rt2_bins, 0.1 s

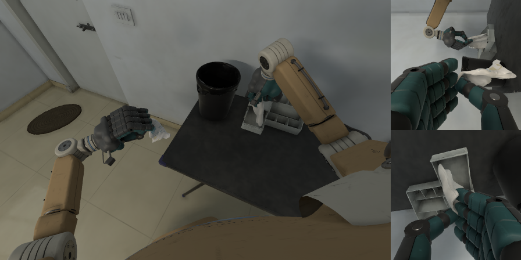R 504 -499 971, 23 -35 -91, 85 53 1, 0, tips 0 -9 179, 43 8 184, 14 8 184, -14 8 184, -43 8 184. L 524 9 991, 6 -99 11, -2 -12 -99, 0, tips 0 11 179, 43 -7 184, 14 -7 184, -14 -6 183, -43 -6 183. Camera 89 -28 1488, 55 -20 -81, -35 -94 0

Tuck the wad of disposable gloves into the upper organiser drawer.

0 128 127 124 130 128 128 255 128 128 128 128 128 128 128 128 128 128 128 128 128 128 128 128 128 128 128 128 128 255 128 128 128 128 128 128 128 128 128 128 128 128 128 128 128
